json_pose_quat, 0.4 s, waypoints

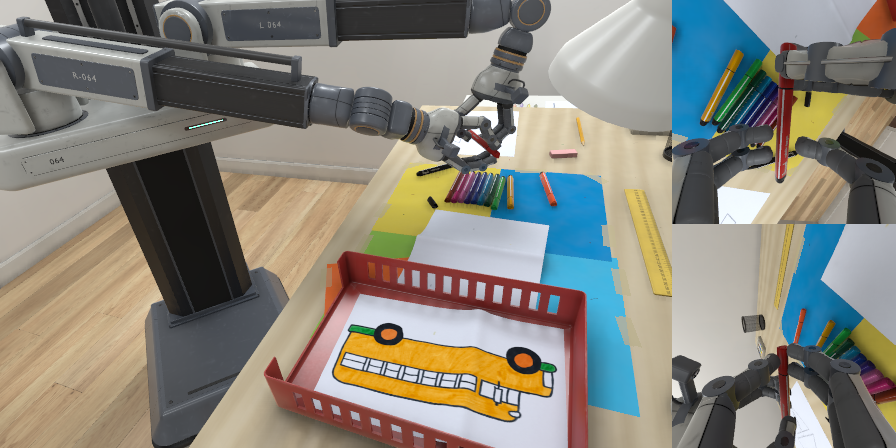R 471 581 122, 18 87 -47, -9 -46 -88, 6, tips 0 -13 145, 12 11 147, -12 10 146. L 403 599 110, -7 -36 -93, -18 -91 37, 21, tips 0 19 129, 12 -18 131, -12 -18 130. Camera 1088 67 496, -80 26 -55, 38 92 -12
{"right": {"position": [0.471, 0.581, 0.122], "rotation": [0.513, -0.852, 0.086, -0.056], "gripper": 0.006, "thumb": [0.000, -0.013, 0.145], "index": [0.012, 0.011, 0.147], "middle": [-0.012, 0.010, 0.146]}, "left": {"position": [0.403, 0.599, 0.110], "rotation": [0.186, 0.978, -0.093, -0.017], "gripper": 0.021, "thumb": [0.000, 0.019, 0.129], "index": [0.012, -0.018, 0.131], "middle": [-0.012, -0.018, 0.130]}}

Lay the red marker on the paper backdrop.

{"right": {"gripper": 0.000, "thumb": [0.000, -0.003, 0.141], "index": [0.012, 0.002, 0.143], "middle": [-0.012, 0.002, 0.143]}, "left": {"position": [0.408, 0.598, 0.110], "rotation": [0.186, 0.978, -0.094, -0.016], "gripper": 0.016, "thumb": [0.000, 0.015, 0.129], "index": [0.012, -0.014, 0.131], "middle": [-0.012, -0.014, 0.130]}}
